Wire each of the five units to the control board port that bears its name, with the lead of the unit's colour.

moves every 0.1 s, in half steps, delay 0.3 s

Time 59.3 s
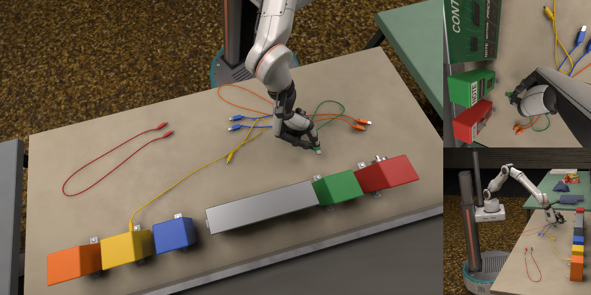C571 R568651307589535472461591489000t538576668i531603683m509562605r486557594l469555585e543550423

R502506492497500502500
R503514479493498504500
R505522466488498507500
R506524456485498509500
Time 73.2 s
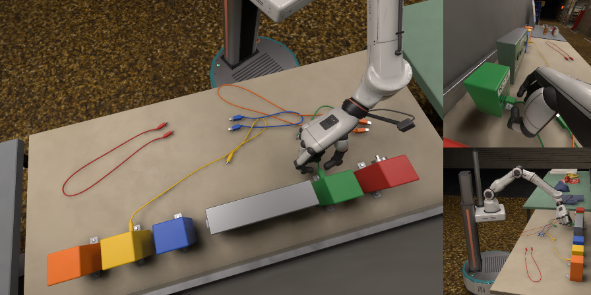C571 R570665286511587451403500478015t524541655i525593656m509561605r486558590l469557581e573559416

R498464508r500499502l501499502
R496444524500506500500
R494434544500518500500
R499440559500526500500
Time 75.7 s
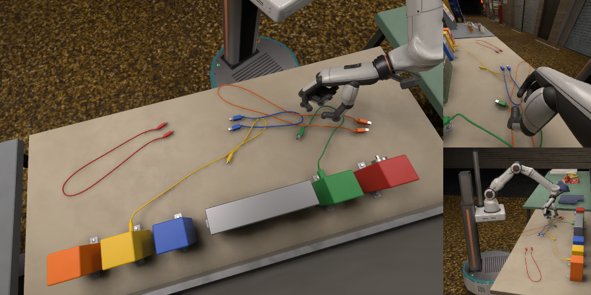C571 R572658329475587457414500550015t524541654i524592656m509561605r486557594l470555584e583552425

hold
Rt509512505i504492502
Rt508516505i503497504
Rt508521501i503502504
Rt505524497i502508505
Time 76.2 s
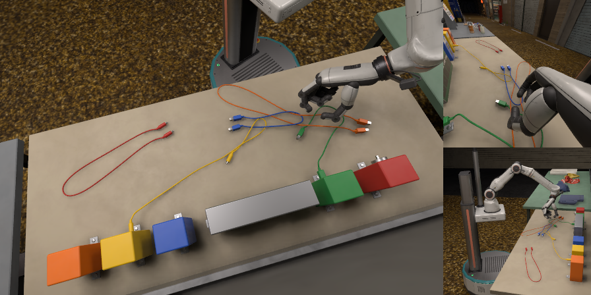C571 R571658329475587457414500550012t526543656i525591657m509561605r486557594l470555584e583552425

Rt505525495i502507505
Rt504521496i501505504
Rt502512499i500505504
Rt500504502i500505504
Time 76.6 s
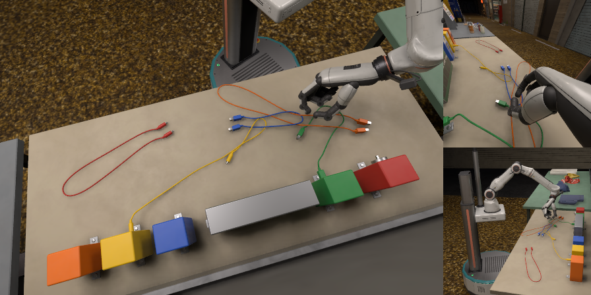C571 R571658329475587457414500550000t535568657i529594662m509561605r486557594l470555584e583552425

Rt500501503i500504503
Rt500499503i500504503
Rt500499503i500505503
Rt500498503i500505503
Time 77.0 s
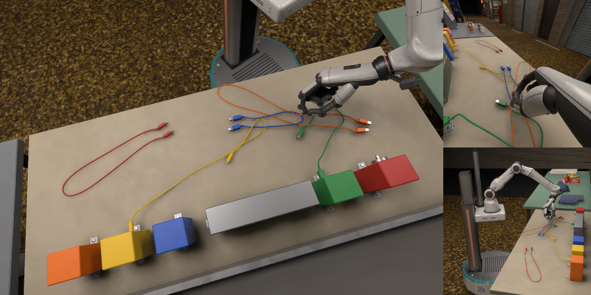C571 R571658329475587457414500550000t537583657i529601669m509561605r486557594l470555584e583552425

R500500500t500498503i500505503
R504502491504500507500t500498503i500505503
R507508481508500514500i500505503
R510514475512502519500t499499502i500505502
R509518473513502525500t499499502i500506502
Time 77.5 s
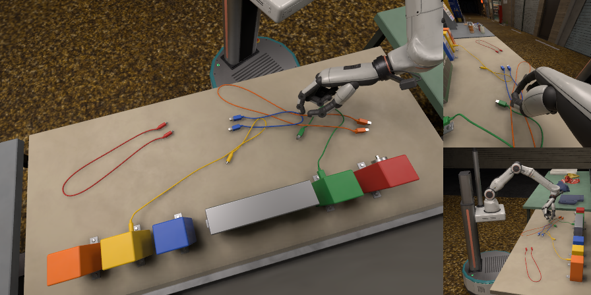C571 R571658329475587457414500550000t537581661i529608672m509561605r486557594l470555584e583552425

R509522473515502528500t500499502i501506502
R506526475514502527500t500498503i500506502
R500532477510502520500t500496504i500506501
R494536483506500513500t500495504i500505501
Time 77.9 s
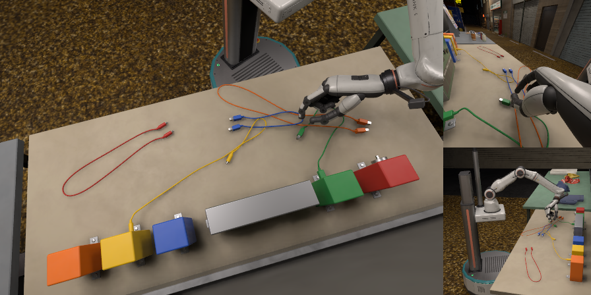C571 R573661324460585466416481550000t536579664i529616676m509561605r486557594l470555584e590570414

R494534490t500496503
R497526495
R499514498
R498510501
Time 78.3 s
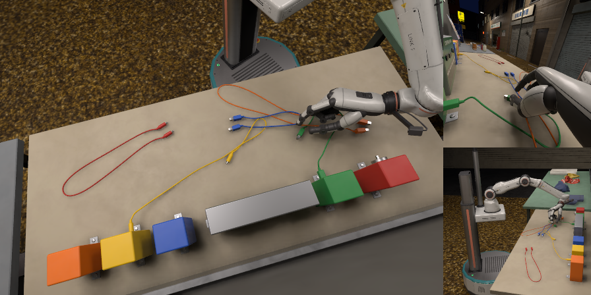C571 R572668320449582474420466549000t537575669i530623678m509561605r486557594l470555584e593586408

hold
Rt498498501
Rt497495502
Rt500493503
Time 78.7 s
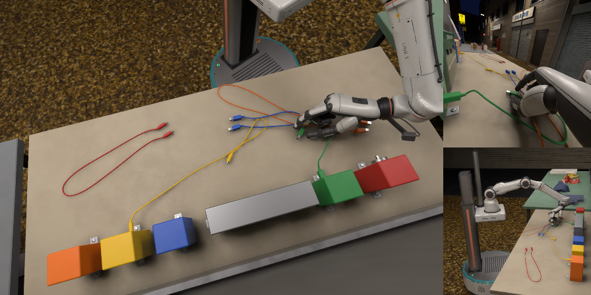C571 R572671319449581473420466549000t537575669i530624678m509561605r486557594l470555584e593588408

Rt502497501i500491500
Rt507499500i501485501
Rt507504498i503492503
Rt503507496i503492502
Rt496506497i501492501
Rt494502499i500492501
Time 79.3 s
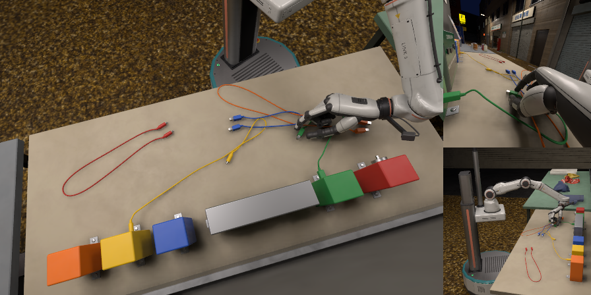C571 R572672319449582473420466549000t542574669i530613679m509561605r486557594l470555584e593588408

Rt493499501i499492501
Rt490498502i499492501
Rt493498502i499492501
Rt498498501i500491500
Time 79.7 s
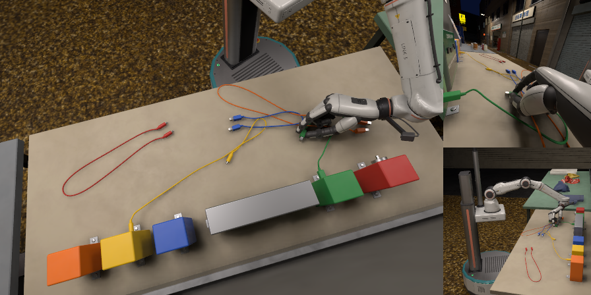C571 R572672319449582473420466549000t540579666i533608681m509561605r486557594l470555584e593587408

Rt499500500i500488500
Rt500501499
Rt500502499
R501500502
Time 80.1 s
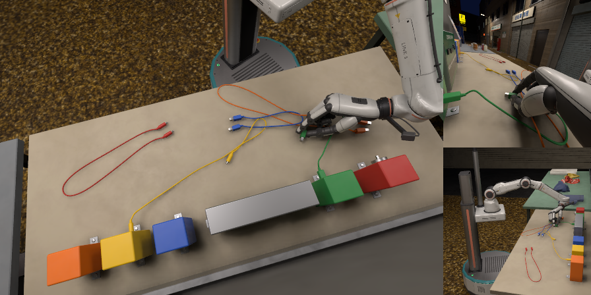C571 R572671319449581473420466549000t534576668i532605683m509561605r486557594l470555584e593587408

R499484503
R499464506
R495440515
R493426523
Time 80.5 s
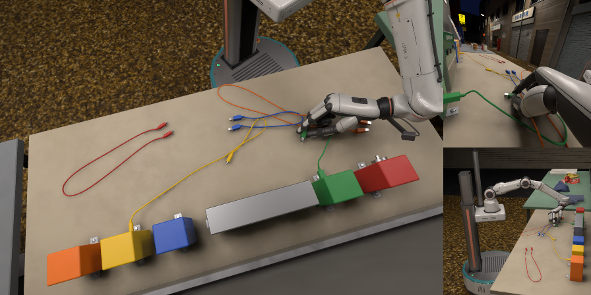C571 R572671319449581473420466549000t535574669i533603683m509561605r486557594l470555584e593587408

R491426534
R490434544
R490444544
R489452540
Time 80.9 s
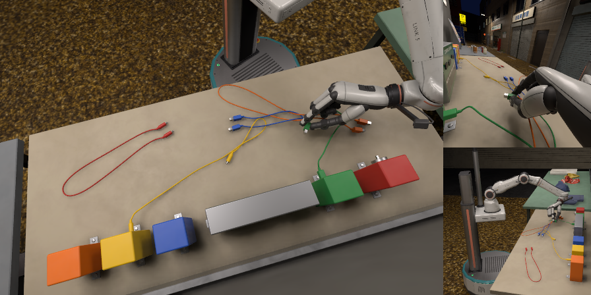C571 R571658322449582472419467549000t534573669i533602683m509561605r486557594l470555584e592577411

R490466530
R493474523
hold
hold
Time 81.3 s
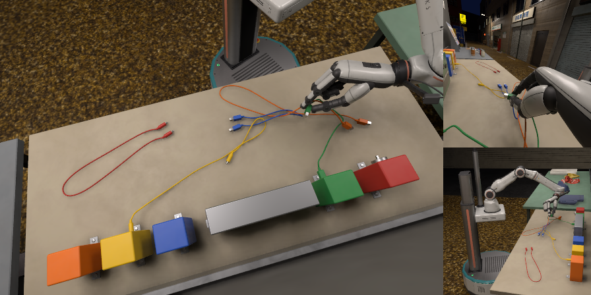C571 R569647331450582472419467549000t534573669i533602683m509561605r486557594l470555584e589562419

R498500501
hold
B500499500
B497492500
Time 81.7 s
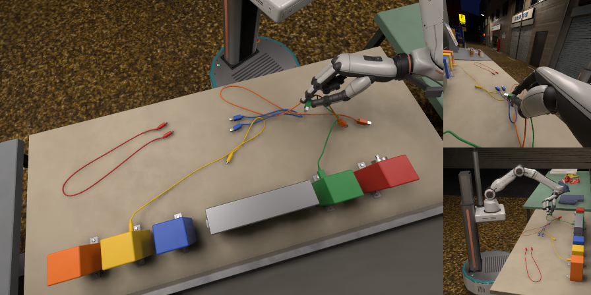C571 R568645333449582473420466549000t534573669i533602683m509561605r486557594l470555584e588559421

B492479500
R494498501500500500500 B486465500
B483455500
B481449500
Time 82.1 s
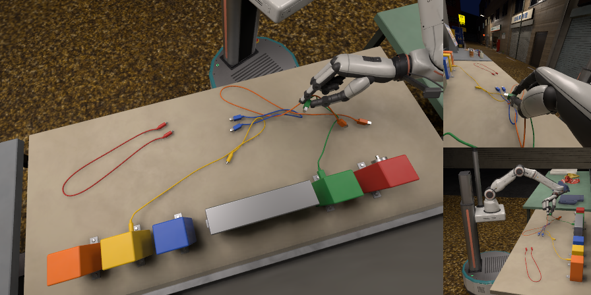C571 R566644332449581473420466549000t534573669i533602683m509561605r486557594l470555584e587559421

B481450500
B483455500
B487465500
B492479500
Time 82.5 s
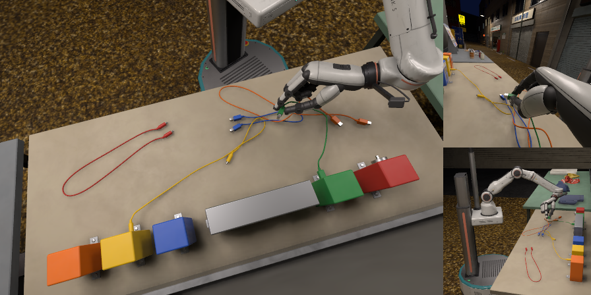C571 R542644326449581473420466549000t534573669i533602683m509561605r486557594l470555584e562559414

B497493500
hold
hold
hold
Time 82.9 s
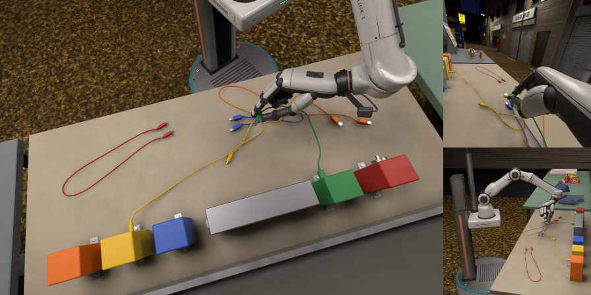C571 R531645323449582473420466549000t534573669i533602683m509561605r486557594l470555584e551559411

hold
hold
hold
R514488484
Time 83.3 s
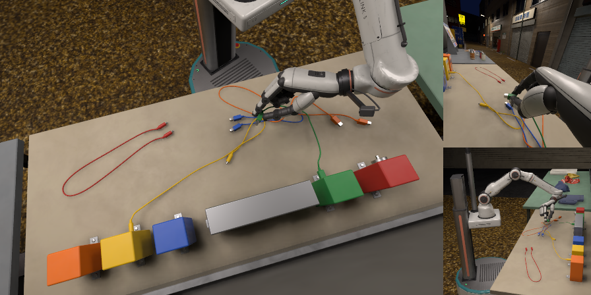C571 R532644323449581473420466549000t534573669i533602683m509561605r486557594l470555584e552559411

R529480470500498496500
R528478473498494485500
R516480481495488473500
R509482485493486466500
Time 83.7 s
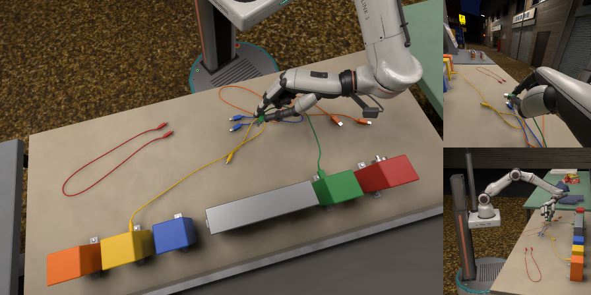C571 R535642319450582473419467549000t534573669i533602683m509561605r486557594l470556584e553561409

R507486489494486464500
R504492491495484465500
R500496493494484464500
R497498495496484463500
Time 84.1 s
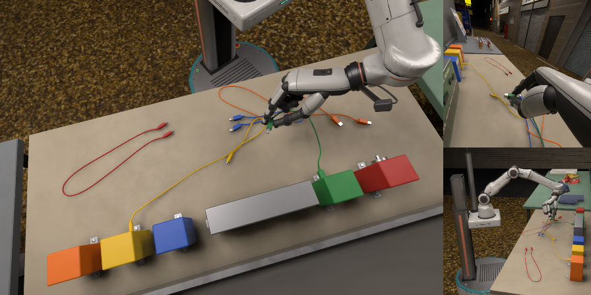C571 R539640315468589467411484543000t534573669i533602683m509561605r486557594l470556584e550555413

R495500496496486463500
R493502497495486465500
R492504498495484465500
R489504497494484464500
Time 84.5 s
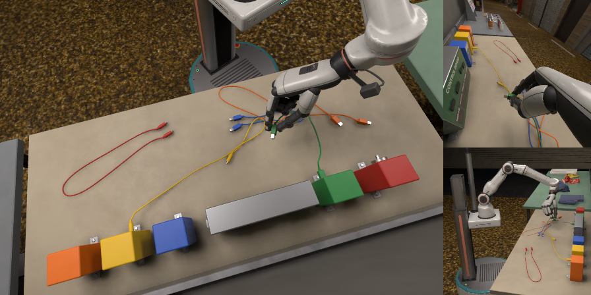C571 R541640313497592461406510532000t534573669i533602683m509561605r486557594l470556584e542545421

R487506498494486464500
R488506500497486464500
R488508500497484464500
R486510500495484465500
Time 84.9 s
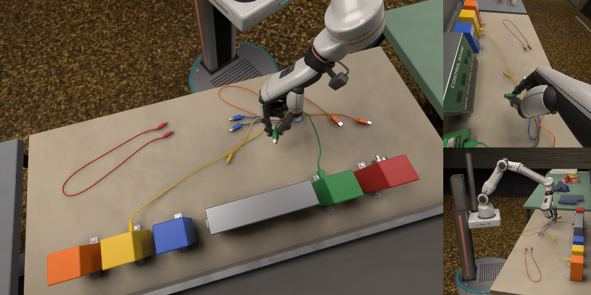C571 R541641311525587458409536521000t534573669i533602683m509561605r486557594l470556584e533537428

R486510500495486465500
R486510497495486465500
R486512497495486465500
R485516495495486465500
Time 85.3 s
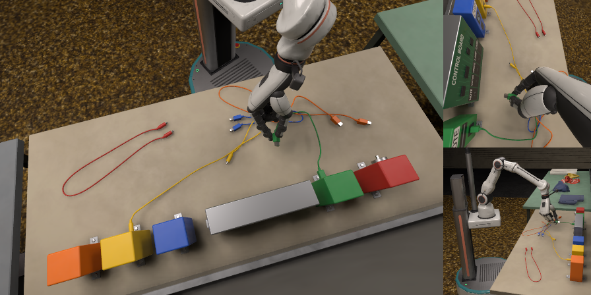C571 R540644310554574461422562509000t534573669i533602683m509561605r486557594l470556584e524534431

R487516494495484465500
R488518491494484464500
R488520488492486465500
R491520485494488471500
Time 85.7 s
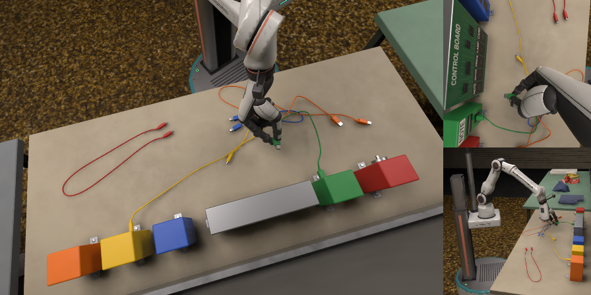C571 R538646309575557466439579498000t534573669i533602683m509561605r486557594l470556584e517536428

R494518483497490476500
R501514476498494485500
R505510474
R507504484
